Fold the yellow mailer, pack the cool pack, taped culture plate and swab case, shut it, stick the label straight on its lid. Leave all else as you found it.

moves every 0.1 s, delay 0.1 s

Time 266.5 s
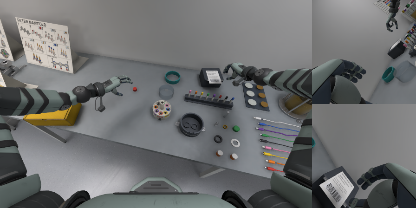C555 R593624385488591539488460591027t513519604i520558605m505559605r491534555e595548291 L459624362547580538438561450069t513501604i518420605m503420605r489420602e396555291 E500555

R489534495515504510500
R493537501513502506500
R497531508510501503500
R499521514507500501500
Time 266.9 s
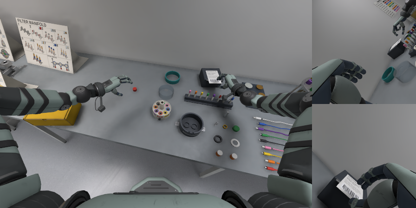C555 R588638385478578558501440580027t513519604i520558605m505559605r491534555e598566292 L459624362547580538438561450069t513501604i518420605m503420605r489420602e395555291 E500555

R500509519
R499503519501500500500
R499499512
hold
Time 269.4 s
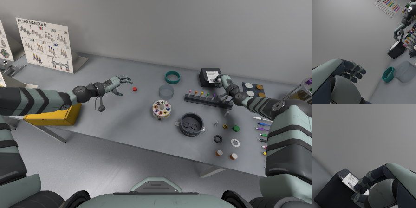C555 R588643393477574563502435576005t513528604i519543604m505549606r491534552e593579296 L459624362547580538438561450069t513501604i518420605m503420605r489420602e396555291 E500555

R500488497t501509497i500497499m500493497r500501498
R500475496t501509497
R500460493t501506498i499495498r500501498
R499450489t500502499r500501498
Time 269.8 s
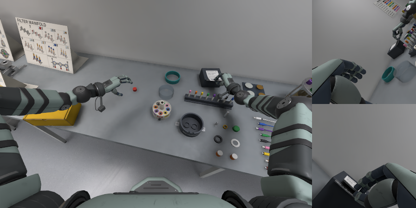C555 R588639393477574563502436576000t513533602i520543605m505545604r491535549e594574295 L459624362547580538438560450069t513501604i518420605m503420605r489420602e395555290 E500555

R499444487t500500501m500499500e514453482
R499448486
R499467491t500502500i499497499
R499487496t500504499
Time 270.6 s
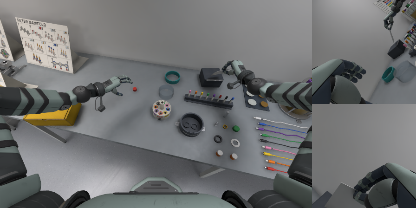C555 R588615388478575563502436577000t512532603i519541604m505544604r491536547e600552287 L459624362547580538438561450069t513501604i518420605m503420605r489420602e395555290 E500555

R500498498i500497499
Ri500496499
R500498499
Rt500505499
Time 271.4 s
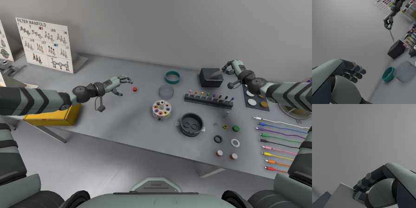C555 R588615388478574563502436577000t513532604i520540605m506544605r491536547e600551287 L459624362547580538438561450069t513501604i518420605m503420605r489420602e395555291 E500555

R460477485503497503500 L490496512489499514500t500489500i500510500m500510500r500510500
R454481485504497504500 L489496512488499516500t500489500i500511500m500511500r500511500
R451489488504496504500 L488496513487499516500t500489500i500511500m500511500r500511500
R448497490504496504500 L489496515487499516500t500495500i500503500m500501500r500505500
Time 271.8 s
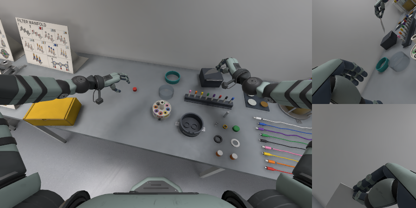C555 R574607383472571565502433574000t513532604i520540605m505543605r491536547e599545285 L455624366533591527430542443048t513491604i518430605m503430605r489430602e401546292 E500555

R446502492504496504500 L489497515487499516500t501482497i500510499m500505499r500504500
R446504491504496504500 L490497514487499516500t500501500i500502500m500503500
R446502491504496503500 L492497510490499512500t500501500m500502500
R447502490504496503500 L496498504m500501500
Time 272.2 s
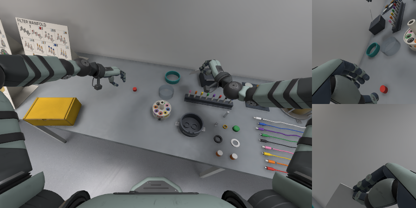C555 R552607380465565567502429570000t513531604i520540605m505543605r491536547e593546290 L450623372511599509424514437028t513478603i518440605m503436605r489437602e412540296 E500555

R446502490505496504500 L498499500499500502500m500501500
R446502491505496504500
R447502492504496504500
R446503491504496504500
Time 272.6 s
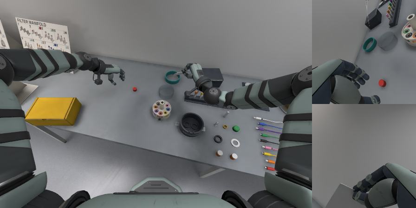C555 R530608377458559569501425566000t513531604i520540605m505543605r491536547e584550299 L449623373505600504424507436033t513484604i518438605m503438605r489437602e415539297 E500555

R447503491504496504500e470520517
R447503491504496503500e468521515
R448502491505496503500
R446502490505496504500
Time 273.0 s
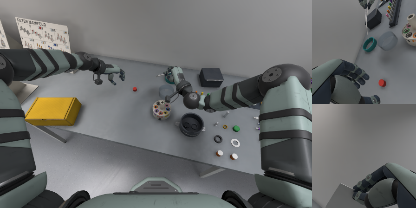C555 R507610373451553569502421562000t513531604i520540605m505543605r491536547e572557305 L449623373505600504424507436033t513484604i518438605m503438605r489437602e415539297 E500555

R458502492503497503500
R479500495
R496499498501500501500
Rt501507498i498496498m500497499
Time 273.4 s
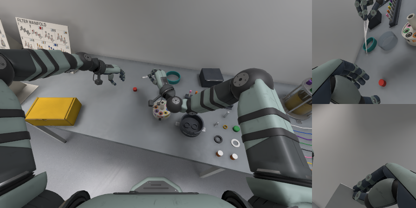C555 R491610371447548569502419558000t513531604i520540605m505543605r491536547e560563309 L449623373506600504424507436033t513484604i518438605m503438605r489437602e416539297 E500555

hold
hold
hold
hold
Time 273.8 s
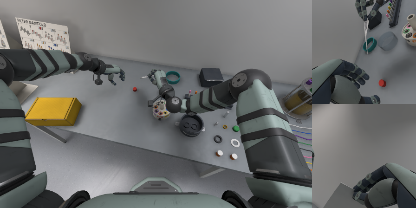C555 R490610371447548570503419558000t513532604i519540605m505543605r491536547e559564309 L449623373505600505424507436033t513484604i518438605m503438605r489437602e415539297 E500555

R502500499
hold
hold
hold
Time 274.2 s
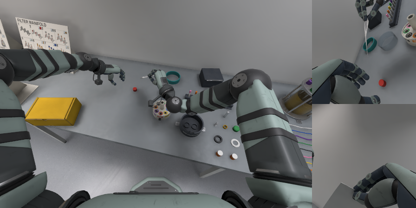C555 R491611371447548570503419558000t513532604i519540605m505543605r491536547e560564309 L449623373506600504424507436033t513484604i518438605m503438605r489437602e415539297 E500555

hold
B499503499
B498508498
L500499498 B496514496
B494520494
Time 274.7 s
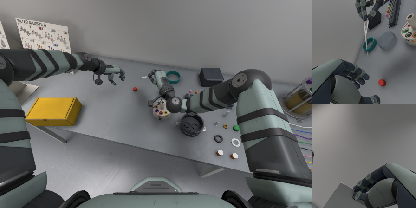C555 R490611371446548570503419558000t513532604i519540605m505543605r491536547e559564309 L449623373505600504424507436033t513484604i518438605m503438605r489437602e415539297 E500555

R498499498500500499500 B492525492
B490531490
B488536489
B487541487
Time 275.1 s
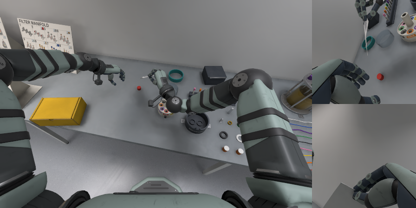C555 R490611371447548570503419558000t513532604i519540605m505543605r491536547e561563310 L449623373505600504424507436033t513484604i518438605m503438605r489437602e416539297 E500555

B486546486
B485551484
B484555484
B482558483
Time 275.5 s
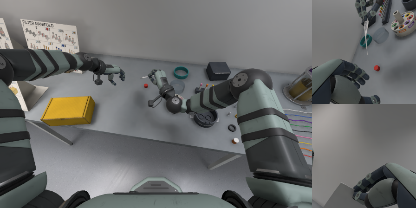C555 R490611371447548570503419558000t513532604i519540605m505543605r491536547e559563309 L449623373505600504424507436033t513484604i518438605m503438605r489437602e415539297 E500555

B481561481
B481564480
B480567479
B479569479
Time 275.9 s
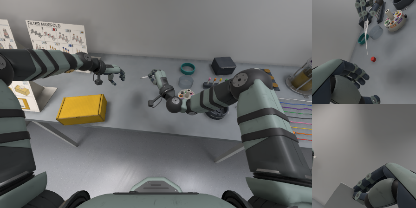C555 R490611371447548570503419558000t513532604i519540605m505543605r491536547e562563311 L449623373505600505424507436033t513484604i518438605m503438605r489437602e418539298 E500555

B479569479
B479570479
B479571478
B479571478
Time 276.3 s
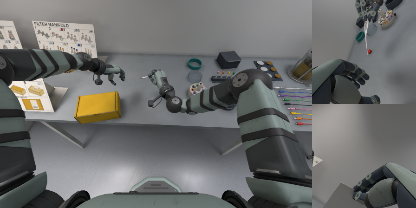C555 R491611371447548570503419558000t513532604i519540605m505543605r491536547e560563309 L449623373506600505424507436033t513484604i518438605m503438605r489437602e416539297 E500555

B479572478
B479570479
B480569479
B480567479
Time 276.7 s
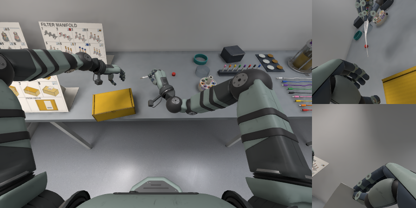C555 R491611371447548570503419558000t513532604i519540605m505543605r491536547e560563309 L449623373505600504424507436033t513484604i518438605m503438605r489437602e415539297 E500555

B481563480
B482560482
B483558483
Rm500496498 B484554483
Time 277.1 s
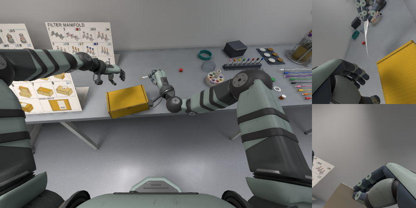C555 R491611371447548570503419558000t513532604i519540605m505543605r491536547e562563310 L449623374506600505424507436033t513484604i518438605m503438605r489437602e418539298 E500555

B484550484
B486544486
B487540488
B489535489
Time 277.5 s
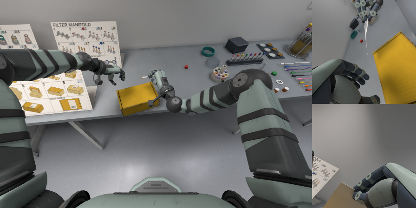C555 R491611371447548570502419558000t513532604i519540605m505542605r491536547e562564310 L450623374506600505424507436033t513484604i518438605m503438605r489437602e418539298 E500555

B491530491
B493524493
B494518495
B496513496
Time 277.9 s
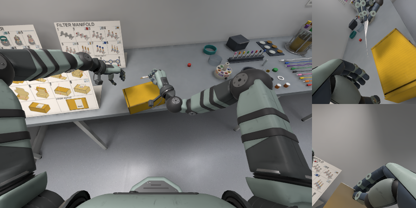C555 R491611371447548570502419558000t513532604i519540605m505542605r491536547e562563310 L450623374506600504424507436033t513484604i518438605m503438605r489437602e417539297 E500555

B498507497
hold
hold
hold
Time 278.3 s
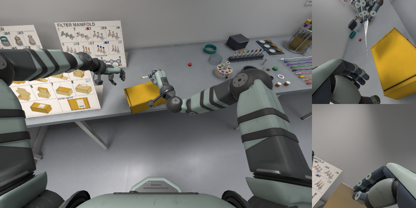C555 R491611371447548570503419558000t513532604i519540605m505542605r491536547e560563309 L449623373506600504424507436033t513484604i518438605m503438605r489437602e416539297 E500555

hold
hold
R496511495502498498500 L503503500499503501500
R493524493504497497500 L507506501498507502500
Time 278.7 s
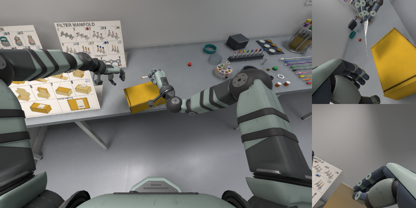C555 R491611371447548570502419558000t513532604i519540605m505542605r491536547e560563309 L449623373505600504423507436033t513484604i518438605m503438605r489437602e415539297 E500555

R493531492505497497500 L510509502498509503500
R495530493505498498500 L509508502498508503500
R498527492504498499500 L506505500
R501525492 L503500499500502501500
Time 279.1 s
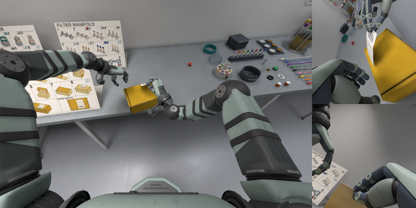C555 R488623368446546571497415553000t513532604i519540605m505542605r491536547e553574310 L452627374502600501417502445033t513484604i518438605m503438605r489437602e419543300 E500555

R503522491502500501500e500530496
R504520491e506533494
R504518491503500502500e508534492
R504515492505500502500e507534490
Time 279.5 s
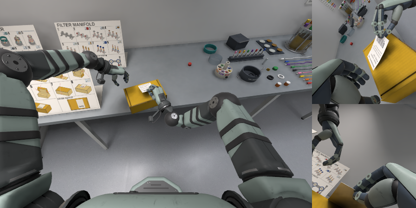C555 R488632366445544572497414551000t513532604i519540605m505542605r491536547e552587308 L452627374502600501416502446033t513484604i518438605m503438605r489437602e420543301 E500555

R502514492506500502500e509539487
R502512494506500502500e512538484
R503508496504500502500 L501499498
Rt502507498i499497499
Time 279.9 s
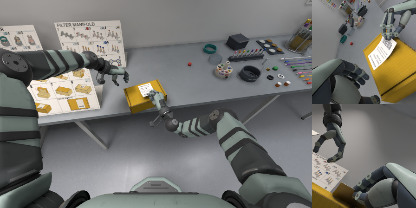C555 R489638363444536575500410543000t513532604i519540605m505542605r491536547e557603302 L452627374502600501416502446033t513484604i518438605m503438605r489437602e420543301 E500555

hold
hold
L519505504
L537510510500501500500
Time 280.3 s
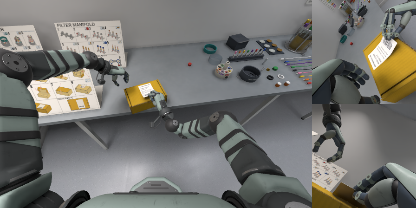C555 R489638364444536575500410543000t513532604i519540605m505542605r491536547e557604302 L453627375502600501416502445033t513484604i518438605m503438605r489437602e420543301 E500555

L548514513500502500500
L547514513
L545514511500501500500
L541514510501502500500
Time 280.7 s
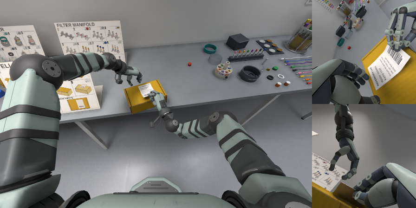C555 R489638363444536575500410543000t513532604i519540605m505542605r491536547e556603302 L471633380502600501415502447033t513484604i518438605m503438605r489437602e430551306 E500555

L529518507
L515521503
L505520500
L501515499
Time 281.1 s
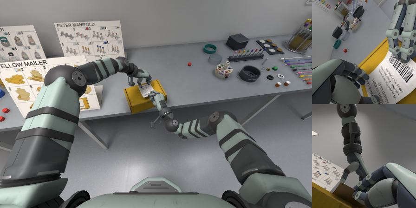C555 R489638363444536575500410543000t513532604i519540605m505542605r491536547e556603302 L482641383502600501414502448033t513484604i518438605m503438605r489437602e439561310 E500555

R500499499 L500508499
hold
Lt499499501
hold
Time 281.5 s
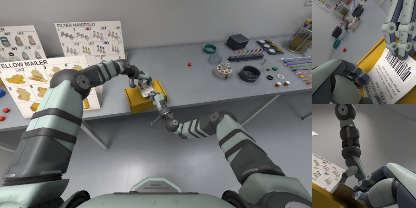C555 R489638364444535575500410543000t513532604i519540605m505542605r491536547e556604303 L482643384502600501414502448034t513485604i518438605m503438605r489437602e441564311 E500555

Rt501505498i500497499m499497498 Lt499498501
Rt500502500i500499500m500499500 Lt499498500
Rt500499500i500501500m500501500
hold
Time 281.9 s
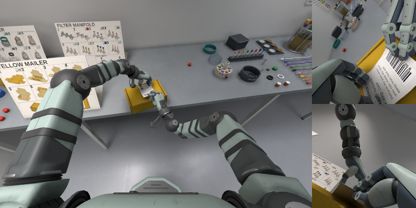C555 R489638364444535575500410543000t513531604i520540605m505543605r491536547e556604303 L482643384501600501414502448034t513484605i518438605m503438605r489437602e441564311 E500555

Rt500499500m500501500 Lt499498500
Rt500499500i500503501m500502500
Rt500497500i501506501m500504500 Lt499497500
Rt501493499i501514500m500509500r500499502
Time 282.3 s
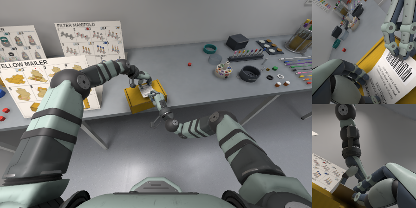C555 R489638364444535575500410543000t512529605i519540605m505544605r491536547e556604303 L482643384501600501414502448034t513484605i518438605m503438605r489437602e441564311 E500555

Rt501489499i501516501m500511500r500499504 Lt499497499
Rt501488499i500514500m500509500r500499504
Rt501491500i500507500r500499505
Rt501494500r500499504
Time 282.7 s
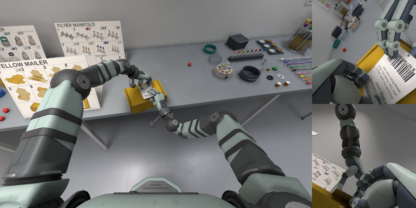C555 R489638364444535575500410543025t512518604i519556606m505555605r491535551e556604302 L482643384501600501414502448034t513485604i518438605m503438605r489437602e441564310 E500555

Rr500499503 Lt498496500
Rt502498500
Rt502499501r500500501
Rt502500501 Lt499496500m500499501
Rt502501501
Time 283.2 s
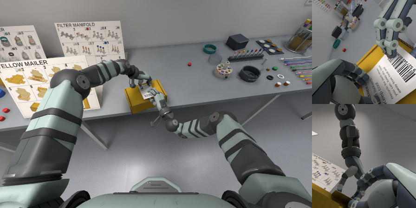C555 R489638364444535575501410543028t512516604i519556605m505556605r491534555e556603303 L482643384502600501414502448033t512484604i518438605m503438605r489437602e441564311 E500555

R500500498
R502500494t502501500e507504497
R504499489t500503500e515508494
R507498485t499504500e520510492
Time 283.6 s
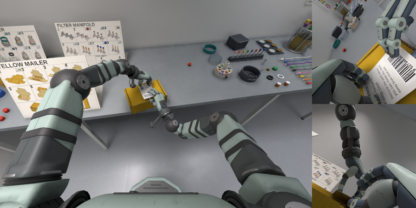C555 R490638363444536575500410543027t514517605i519556605m505556605r491534555e557604302 L482643384502600501414502448032t512483605i518438605m504438605r489437602e441564311 E500555

R508496482t499504500e523510490
R514493482t499503500e527506490
R522489482e533502489 Lt500498499
R531483483e542497487 Lm499498500
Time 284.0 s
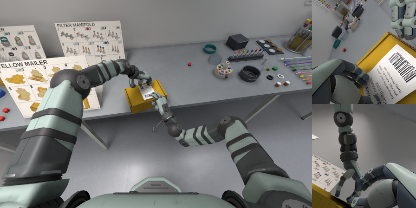C555 R494636356444536575500410543022t513521605i519556605m505556605r491534555e571608297 L482643384502600501414502448032t512482605i518438605m504438605r489437602e441564311 E500555

R534480485e545495484
R524485491e531495488 Lt500499500
Re512498494
hold
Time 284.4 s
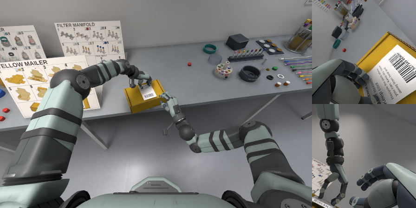C555 R505630351444536575501410543022t513522605i519556605m505556605r491534555e582606293 L482643384502600502414502448032t512482604i518438605m503438605r489437602e440564311 E500555

Lt501499500m501498501
hold
hold
Lt501500501
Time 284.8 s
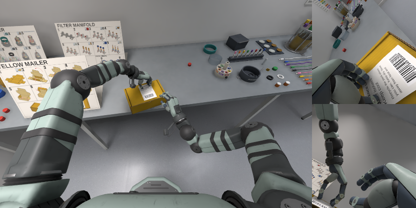C555 R505630351444536575500410543022t513522605i519556605m505556605r491534555e583606292 L482644384502600502414502448032t512482604i518438605m503438605r489437602e441564311 E500555

R500501500
hold
hold
Lt501501500m500499500
